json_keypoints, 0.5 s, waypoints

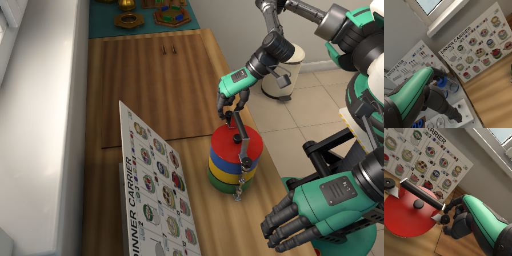R 506 -59 188, 0 2 -100, 100 -1 0, 16, tips 6 26 124, 24 69 126, 6 44 71, -10 40 63, -22 41 57. L 505 334 315, 0 0 -100, -100 0 0, 96, tips 15 12 123, 21 -106 124, 4 -106 125, -13 -107 122, -28 -104 102. Base. Camera 738 527 802, -14 -66 -74, -98 18 2
{"right": {"points": [506.6, -60.4, 308.1, 488.4, -58.3, 188.1, 524.1, -58.7, 188.0], "thumb": [6.1, 25.6, 124.4], "index": [24.2, 68.6, 125.6], "middle": [6.3, 44.0, 71.1], "ring": [-10.1, 40.2, 63.4], "little": [-21.8, 40.6, 56.8]}, "left": {"points": [504.8, 333.9, 435.4, 446.7, 333.8, 315.4, 562.7, 333.9, 315.4], "thumb": [15.1, 12.0, 123.1], "index": [21.1, -105.7, 124.2], "middle": [4.0, -106.2, 125.3], "ring": [-12.5, -106.9, 121.5], "little": [-28.1, -104.4, 102.2]}, "base": [0.0, 0.0, 0.000]}

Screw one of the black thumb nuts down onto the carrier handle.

{"right": {"points": [506.6, -60.7, 308.4, 496.2, -58.6, 188.4, 516.2, -58.9, 188.4], "thumb": [9.2, 41.0, 124.4], "index": [26.0, 52.5, 123.1], "middle": [6.3, 43.9, 70.2], "ring": [-10.1, 40.3, 63.1], "little": [-21.3, 40.6, 55.9]}, "left": {"points": [505.0, 334.1, 435.0, 446.9, 334.0, 315.0, 562.9, 334.1, 314.9]}, "base": [0.5, -0.3, 0.000]}
